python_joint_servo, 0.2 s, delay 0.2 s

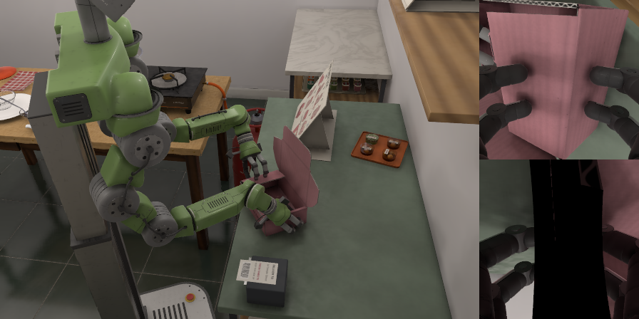R joints -13 -34 52 71 9 -57 -65, 530 -113 21, 65 7 -76, -10 99 0, 5, tips 19 -10 128, 18 11 127, -18 10 129, -18 -10 130. L joints 10 -26 72 42 81 -111 -59, 467 87 69, 7 -70 -71, -7 71 -70, 50, tips 18 32 130, 18 -34 131, -18 -33 130, -18 32 130. Torso joints 774. Base. Camera 80 -1069 1098, 21 77 -61, 96 -29 -4
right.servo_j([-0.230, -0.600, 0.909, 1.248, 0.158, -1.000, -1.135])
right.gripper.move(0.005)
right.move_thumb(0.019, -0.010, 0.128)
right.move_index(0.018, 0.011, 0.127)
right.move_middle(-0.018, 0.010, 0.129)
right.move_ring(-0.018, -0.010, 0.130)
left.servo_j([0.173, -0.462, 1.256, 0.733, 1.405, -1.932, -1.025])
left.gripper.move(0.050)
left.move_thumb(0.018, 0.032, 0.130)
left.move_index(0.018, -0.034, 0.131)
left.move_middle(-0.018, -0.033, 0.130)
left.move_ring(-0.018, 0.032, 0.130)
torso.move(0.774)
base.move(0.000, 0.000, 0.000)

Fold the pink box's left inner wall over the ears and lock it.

right.servo_j([-0.236, -0.608, 0.873, 1.256, 0.102, -0.910, -1.133])
right.gripper.move(0.000)
right.move_thumb(0.018, 0.000, 0.120)
right.move_index(0.018, -0.005, 0.116)
right.move_middle(-0.018, -0.011, 0.114)
right.move_ring(-0.018, 0.011, 0.114)
left.servo_j([0.018, -0.507, 1.274, 0.828, 1.075, -1.826, -0.914])
left.gripper.move(0.048)
left.move_index(0.018, -0.033, 0.131)
left.move_middle(-0.018, -0.033, 0.131)
left.move_ring(-0.018, 0.033, 0.131)
